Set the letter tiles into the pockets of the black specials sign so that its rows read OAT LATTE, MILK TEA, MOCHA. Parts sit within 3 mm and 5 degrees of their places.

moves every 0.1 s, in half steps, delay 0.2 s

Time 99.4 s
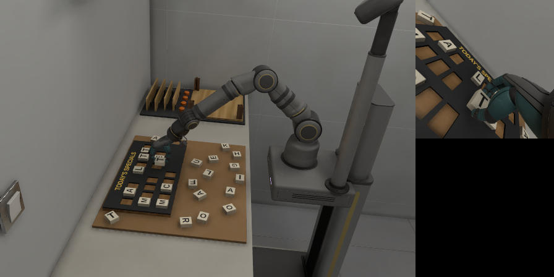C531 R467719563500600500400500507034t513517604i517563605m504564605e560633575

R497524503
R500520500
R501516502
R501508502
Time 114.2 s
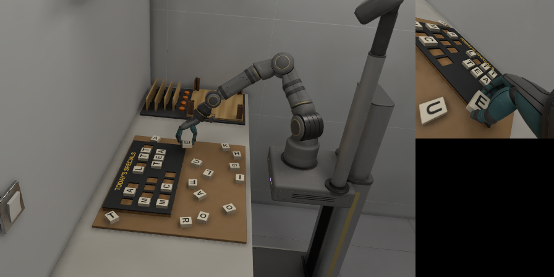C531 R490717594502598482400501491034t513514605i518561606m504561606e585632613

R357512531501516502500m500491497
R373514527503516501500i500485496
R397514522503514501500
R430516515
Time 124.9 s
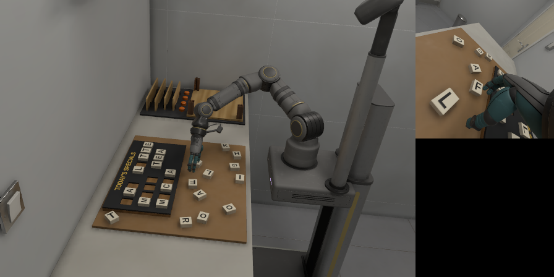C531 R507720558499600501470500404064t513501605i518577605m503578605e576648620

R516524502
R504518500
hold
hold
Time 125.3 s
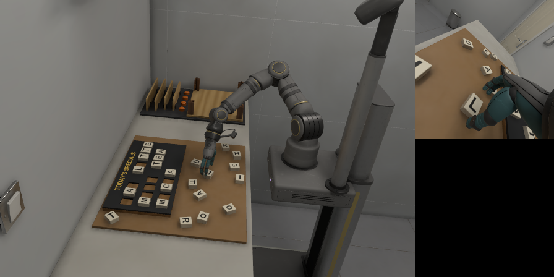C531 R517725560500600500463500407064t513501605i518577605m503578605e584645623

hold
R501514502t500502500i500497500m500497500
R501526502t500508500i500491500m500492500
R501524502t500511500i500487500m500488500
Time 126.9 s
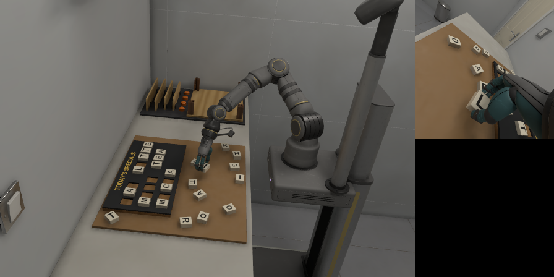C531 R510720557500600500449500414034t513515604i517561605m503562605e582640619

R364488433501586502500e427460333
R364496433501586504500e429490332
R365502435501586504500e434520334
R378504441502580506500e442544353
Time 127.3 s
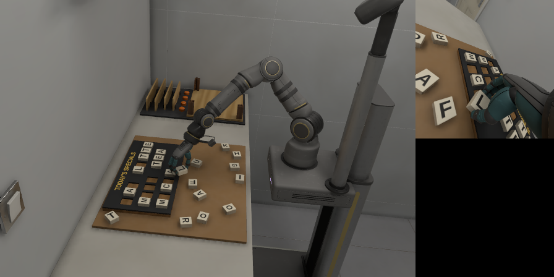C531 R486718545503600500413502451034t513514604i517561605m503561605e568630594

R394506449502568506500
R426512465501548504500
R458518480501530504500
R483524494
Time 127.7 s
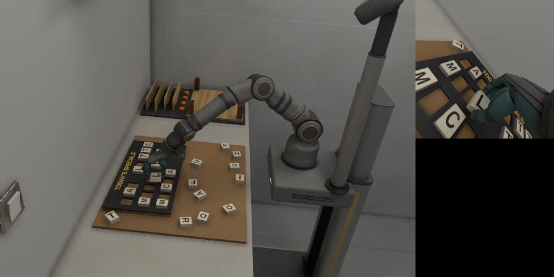C531 R465719533501600499400501497034t513514605i517561605m503561605e557637567

R494526500
R499524503
R499518503
R501510502
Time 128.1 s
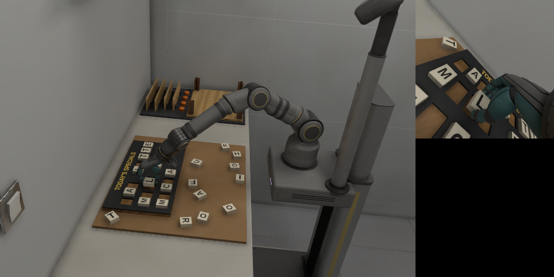C531 R461723532500600500400500506034t513514605i517561605m503561605e554644561

hold
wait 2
R501500502t501530490
R501502502500498500500
R501504502
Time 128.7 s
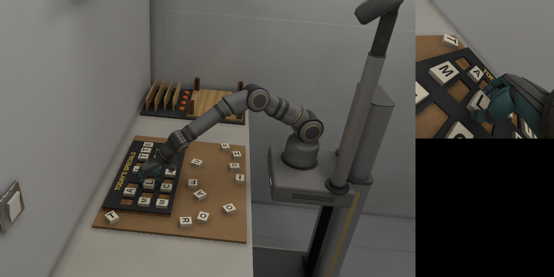C531 R461725532500600500400500506034t513514605i517561605m503561605e553645560

R501506502
R501508502
R501508502
R501508502
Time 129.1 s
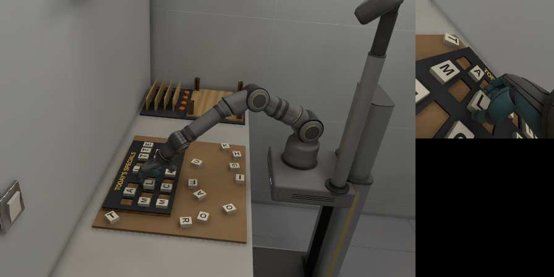C531 R461726532500600500400500505034t512515604i517561605m503561605e553645560

hold
hold
R499504503t501525494i500483496m501490498
Rt500511498i501493499m500496499
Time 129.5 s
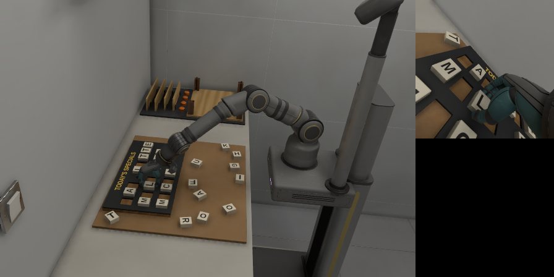C531 R461728532500600500400500505034t512515604i517561605m503561605e553646560

Rt500499500i500501500m500501500
hold
R501500502t500499500i499502500m500502500
R501494502t500498500i500502500m500502500
R501480502t500496500i500505500m500505500
R503464501t501491500i500510500m500510500
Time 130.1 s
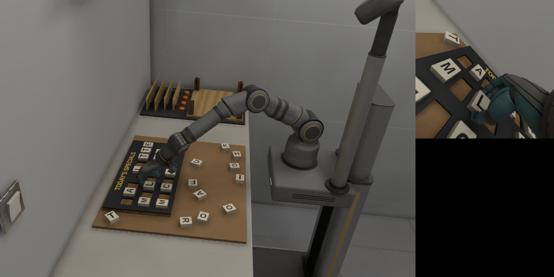C531 R461728532500600500400500505038t512512604i517563605m503563605e553646560

R508460499500498500500t501489500i501514500m501513500
R521468494499496498500t501492500i501510500
R548478485499490498500
R579486477500484500500
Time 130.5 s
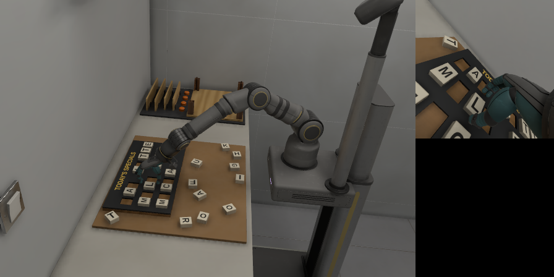C531 R462723532500600500400500505054t512505604i517572605m503572605e554643561

R610488467500476500500
R631488461500474500500
R640488457499472498500
R644490456499470498500
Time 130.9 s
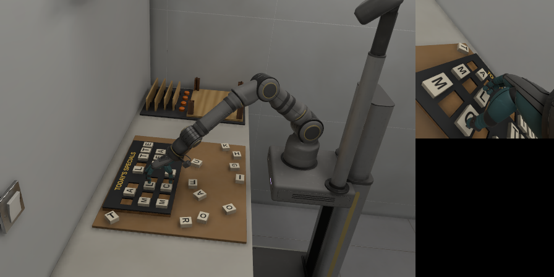C531 R475719527499600500400499495064t513501604i518577605m503577605e562632560

R642498457499470498500
R642506457501470497500
R641512455501472497500e578468484
R639516456499472498500e570474487
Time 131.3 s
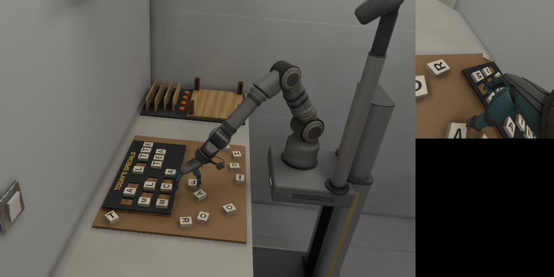C531 R501718520499600500403499477064t513501604i518577605m503577605e578620558

R625522461499474498500e552482495
R602528470499478498500
R566532482500486500500
R537528490
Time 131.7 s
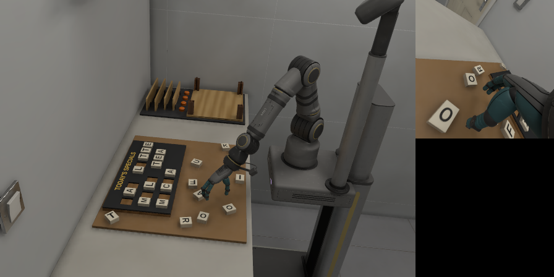C531 R527720511500600500409500459064t513501604i518577605m503578605e592615556

R516522496
R504516499499498498500
hold
hold
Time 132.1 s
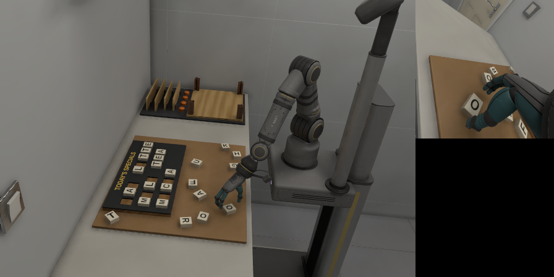C531 R536725509499600500411500454064t513501604i518577605m503578605e591615556

hold
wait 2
R499500503
R497500503
hold
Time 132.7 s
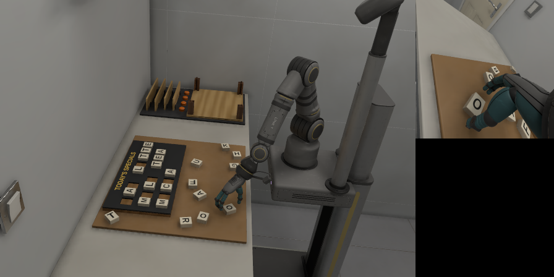C531 R536727509500600500412500453064t513501604i518577605m503578605e590616556

hold
hold
R499514503500502500500t500504500i500496500m500497500
R499526503t500510500i500491500m500492500
R499524503t500513500i500487500m500488500
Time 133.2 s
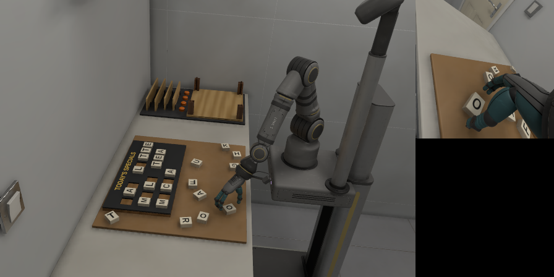C531 R536727509500600500412500453064t513501604i518577605m503577605e590616556

R501514502t500513500i500488500m500488500
Rt500511500i500489500m500488500
R501500502t500503500i500498500m500499500
R499490503t501513498i500492499m500498499
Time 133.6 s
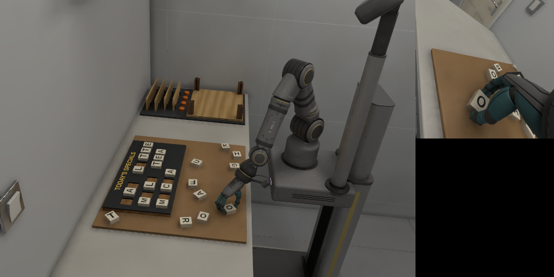C531 R536731509500600500411500454041t513512604i517565605m503567605e586617555

R499480503t502525494i500486497m500495498
R496466501t502528491i500482495m500492497
R491456504500502500500t503529491i499479494m500489497
R471454507500508500500i499478494m500488497
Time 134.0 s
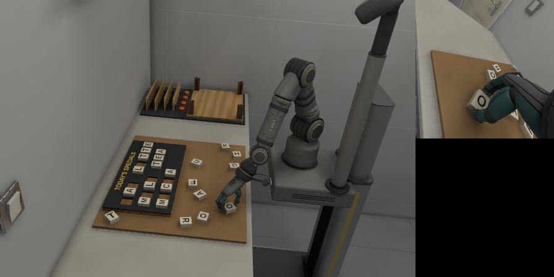C531 R536729509500600500411500454035t513516604i518563605m503564605e587617555

R446456511500514500500
R412464516500522500500
R381470521500530500500
R363482528500536500500
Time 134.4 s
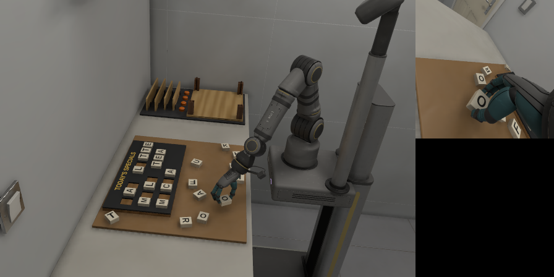C531 R529720510500600500409500459034t513516605i518562605m503563605e593615556

R355490530500538500500
R353498530500538500500
R352506528500538500500
R367510527500534500500
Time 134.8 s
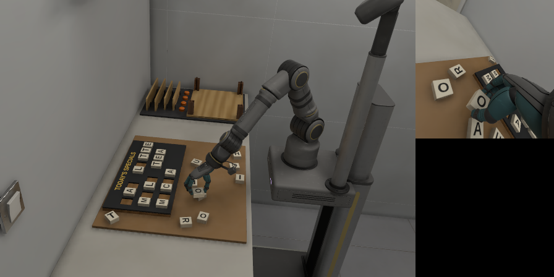C531 R504717514500600500402500481034t513516605i518562605m503563605e582619555

R387512523501530502500
R423514518499522503500
R455518511
R481522506501506502500
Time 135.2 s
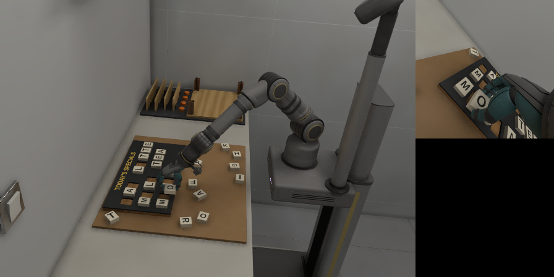C531 R480719519501600500400501502034t513516605i518562605m503563605e566630553

R493524503501502502500
R498520501
R501516502
R501510502t502530490i499480494m501490498
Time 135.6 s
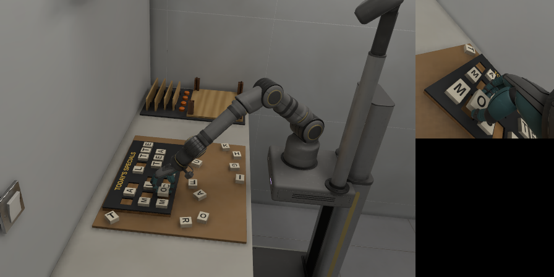C531 R476724520500600500400500506034t513516605i518562605m503563605e562635551

hold
hold
hold
hold
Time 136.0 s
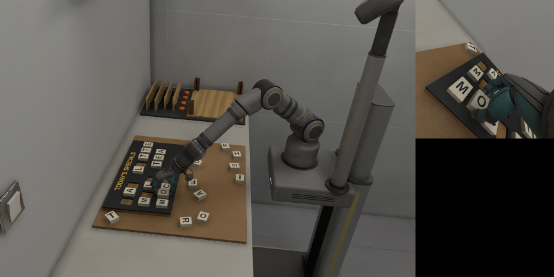C531 R476726520500600500400500506034t513516605i517562605m504563605e562636550

hold
R503498501
hold
hold
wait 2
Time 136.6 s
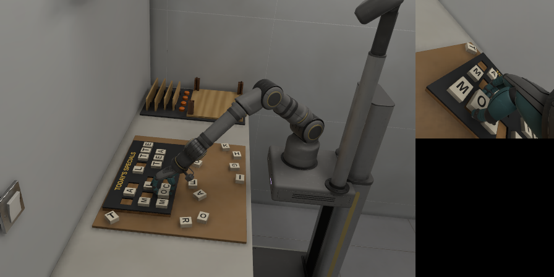C531 R476725520500600500400500506034t512516605i517562605m504563605e562636550

R503500501500504500500
R503502501
R503504501
R501506502
R501508502
R501510502
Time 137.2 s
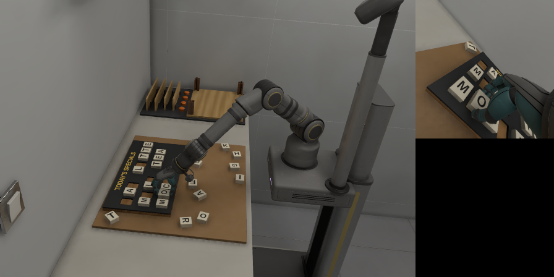C531 R477726519500600500400500508034t512516605i517562605m504563605e562636549

hold
hold
hold
hold
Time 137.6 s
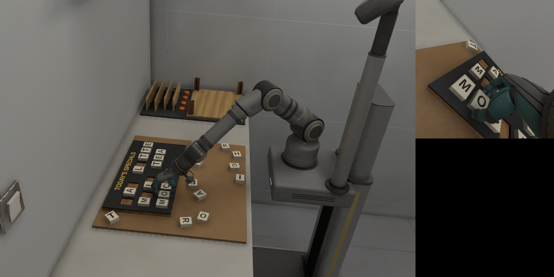C531 R477727519500600500400500508034t512516605i517562605m504563605e562637549

Rt503526492i500482495m500491497
R498504501t501511498i500493499m500496499
R498502501t500499500i500501500m500501500
R501500502t500499500
R501498502t500499500i500502500m500502500
R501492502t500499500i500502500m500503500
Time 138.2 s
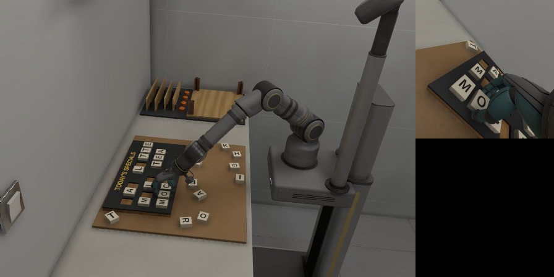C531 R477727519500600500400500508036t512515605i518563605m504563605e562637549

R501478502t500496500i500504500m500505500
R501464502500502500500t500490500i500510500m500509500
R507462506500506500500t500487500i500513500m500512500
R520468512500514500500t500490500i500509500m500508500
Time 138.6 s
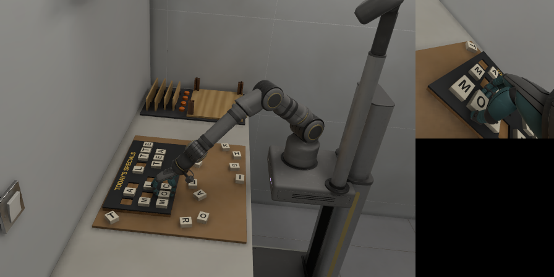C531 R477726519500600500400500508041t512513605i518566605m504567605e562636549

R548478524500530500500t500495500
R577486538500548500500
R607488552499566498500
R624486563500578500500
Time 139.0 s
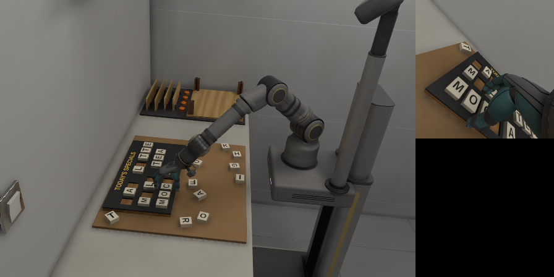C531 R480720521500600500401500517063t512501605i518577606m504577605e567632549

R634488567500586500500
R637490568502588499500
R639498568501588497500
R639504568501588497500
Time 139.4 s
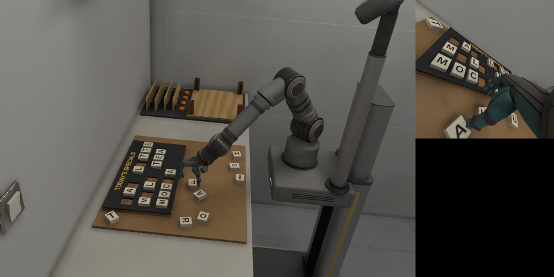C531 R502718532499600499420500560064t512500605i518577605m504577605e580623548

R637512568501586497500
R634516567501584497500
R620522560501576497500
R599524549501564497500
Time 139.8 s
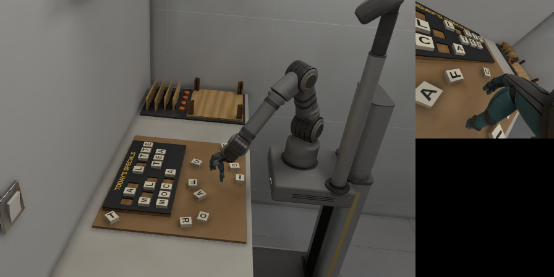C531 R528718544499600499464501593064t512500605i518577605m504577605e589617551

R566528532501544497500
R538528519501524497500
R514524509501510497500
R504516505
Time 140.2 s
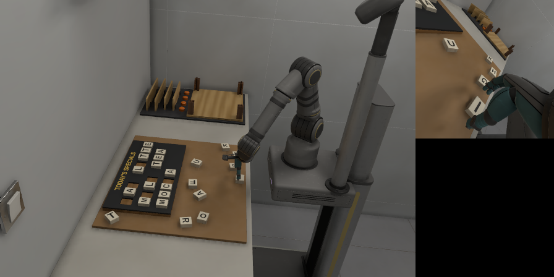C531 R547723554499600500505500600064t512500605i518577605m504577605e591616554

hold
R498504501
hold
R498500501
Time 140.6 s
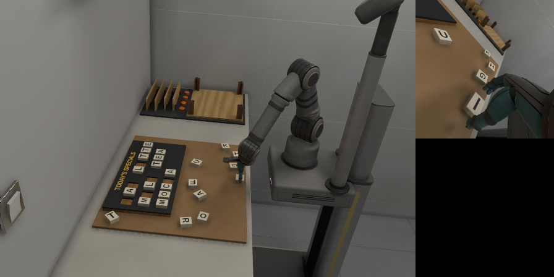C531 R549726555500600500509500600064t512500605i518577605m504577605e590617552

hold
R501500502t500501500i500498500m500497500
R501512502t500507500i500492500m500492500
R501524502t500510500i500489500m500488500
R498524501t500510500i500489500m500488500
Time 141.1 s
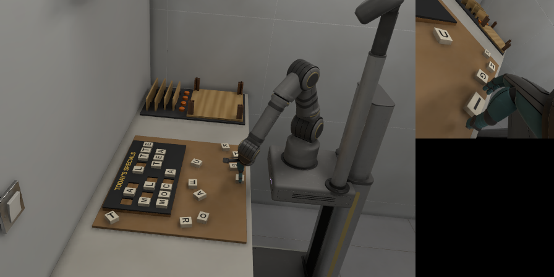C531 R549727555500600500509500600063t512501605i518577605m504577605e590617552

R498516501t500510500i500489500m500488500
Rt500509500i500495500m500495500
R499500503t500509500i500494500m500495500
R499490503t501504499i500496499m500498499
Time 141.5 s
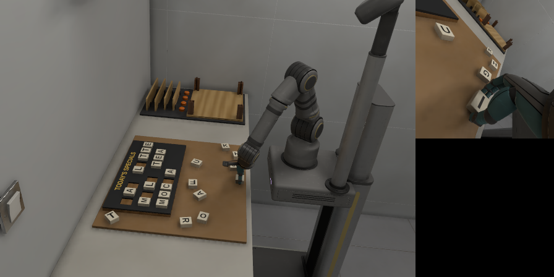C531 R549730555501600500509500600043t512510605i518566606m504565606e587619549

R499480503t501515497i500489498m500493498
R498466501t502526493i500482495m500490496
R491456499500496500500t502529492i499482495
R471452492498486501500t503531491i499479494m500487496
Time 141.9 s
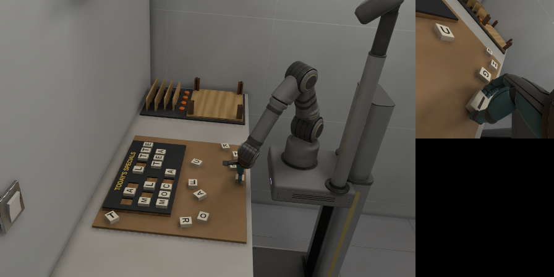C531 R549729555500600500509500600036t513513605i518561605m504561605e588618550

R448456482500474500500
R417466470500458500500
R392476461500444500500
R377482456500436500500t502529491i500481494m501489496
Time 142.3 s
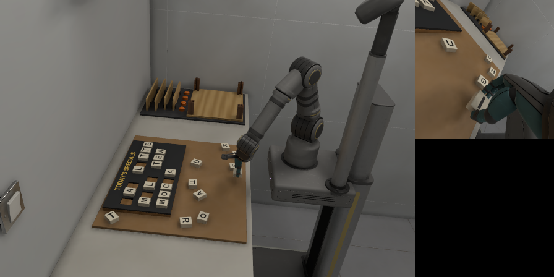C531 R544721553500600500501500600034t513514605i517560605m503560605e591616554

R371486452501434502500t502527493i500483495m501490497
R369490453499432503500t501525493i500484495
R369492451499432503500t501524494i499485496m500491498
R368496453498430501500t501523494
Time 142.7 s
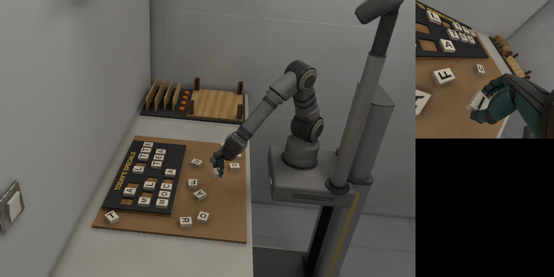C531 R523717545501600500464500593034t513513605i518560605m504560605e586619550

R368500453498430501500t502523495i499486497
R368506453499430503500t502522495
R369510453499432503500
R369512451499432503500i499487496
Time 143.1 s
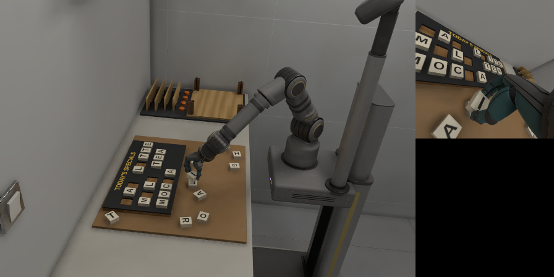C531 R499716535501600500427501569034t512513605i518560605m504560606e577624547

R372512454498434501500
R385510459496440501500
R405510467496450501500t502523495i500486496m500491497
R436512480497466503500t502526493i500484495m500490496
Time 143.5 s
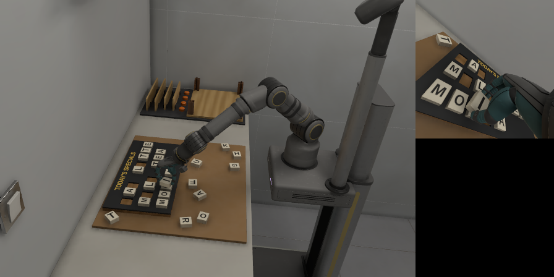C531 R474718526501600501405501532034t512513605i517560605m504560606e563635549

R464518491499482503500t503527493i500483495
R486522497499492503500
R496524500t503529492i499482495m500489497
R500520500
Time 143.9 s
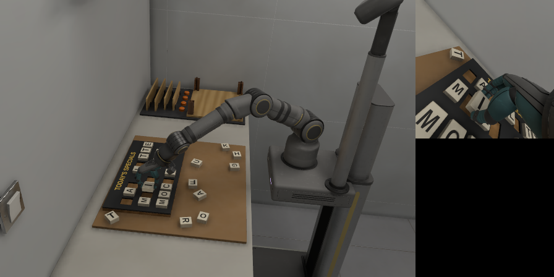C531 R461721521501600500400500508034t512513605i518560605m503560605e554646552

R500516500
hold
Rt501527493i500483495m501490496
Rt501525494i500484496
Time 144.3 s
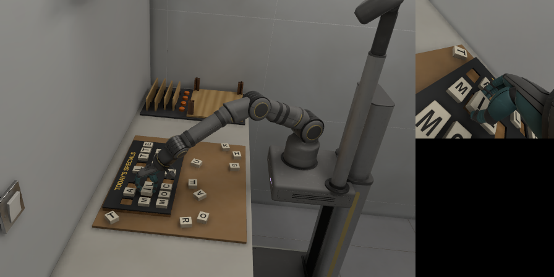C531 R460725521500600500400500506034t513513605i517560605m503560606e553649552

Rt501524494i500485496m501491497
hold
Rt501523495i500486496
R501500502500494500500
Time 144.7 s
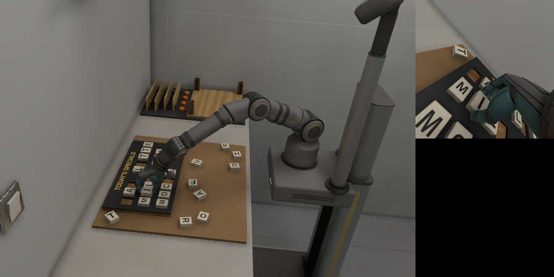C531 R460725520500600500400500507034t513513605i517560605m504560605e553649551

R499502503500488500500
R499504503
hold
R500504500t501526493i500485496
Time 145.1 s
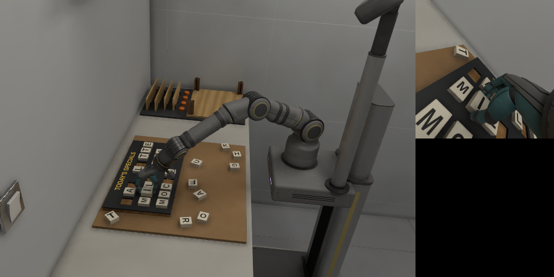C531 R460725520500600500400500503034t513513605i518560605m504560606e553649552

R501506502t501527493i500484496m500490497
R501508502t502528492i499483495
R501508502t502529492m500489496
Rt502527493
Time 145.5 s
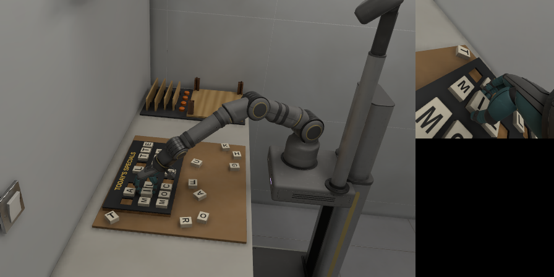C531 R460726520500600500400500501034t512513605i518560605m504560606e553649553

hold
R501500502
Rt502525494i500485496m500491497
Rt502524494
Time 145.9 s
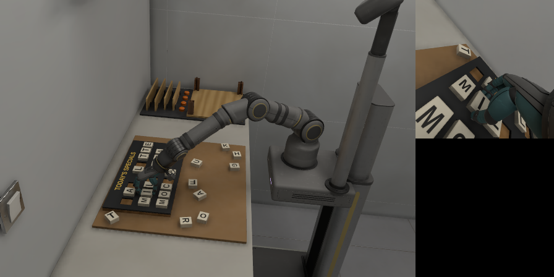C531 R460727520500600500400500501034t512513605i517560605m504560605e552650552

Rt501518497i500489498m500493498
R501502502t500506499i500496499m500497499
Rt500499500i500501500m500501500
Rt500499500
R501500502t500499500i500502500m500502500
R501498502t500498500i500503500m500503500
R501492502t500496500i499507500m500508500
R499478503t500492500i500513500m500514500
